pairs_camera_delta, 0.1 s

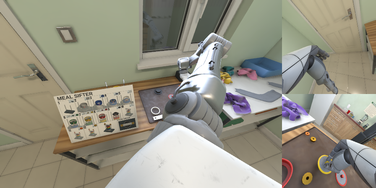R 383 -37 833, 0 71 71, 26 68 -68, 0, tips 17 40 134, 18 63 135, 7 47 71, -11 45 63. L -622 291 66, 0 71 71, 78 44 -44, 104, tips 9 10 133, 25 -112 135, 6 -113 135, -11 -113 131. Base. Head -51 45. Camera 625, 0 -71 -71

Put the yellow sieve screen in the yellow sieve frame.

R: position x=-1 y=-5 z=-6 rotation rx=-0.1 ry=+0.0 rz=+0.1 thumb thumb_x=+1 thumb_y=+9 thumb_z=-3 index index_x=+2 index_y=-9 index_z=-3 middle middle_x=+0 middle_y=+0 middle_z=-2 ring ring_x=+0 ring_y=+1 ring_z=-2 | L: position x=+0 y=+0 z=+0 rotation rx=+0.1 ry=+0.0 rz=+0.0 | base forward=+0 left=+0 turn_left=+0.0 | head pan=+0.2 tilt=+0.0
